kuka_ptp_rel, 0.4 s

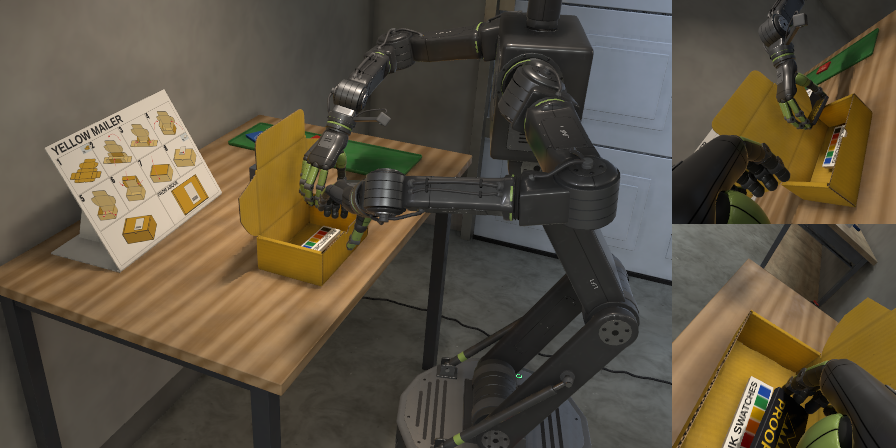R joints 77 19 -93 97 66 -49 19, 441 81 924, -1 -1 -100, 42 91 -1, 84, tips 15 -1 125, 21 98 126, 4 98 126, -12 94 122, -27 93 108. L joints 111 106 -119 110 136 -55 -83, 353 381 1007, 29 -24 -93, -39 86 -34, 60, tips 15 -9 125, 21 -84 125, 4 -84 125, -13 -85 122, -27 -87 109. Torso joints 466. Base. Camera 172 1537 1655, 15 -86 -48, -98 -18 1

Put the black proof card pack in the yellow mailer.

R: PTP_REL {A1 -5.40, A2 -8.28, A3 -1.51, A4 -14.34, A5 4.42, A6 5.35, A7 -14.00}
R: GRIP(69.4)
L: PTP_REL {A1 -0.04, A2 0.07, A3 0.14, A4 0.28, A5 -0.20, A6 0.09, A7 0.27}
L: GRIP(60.1)
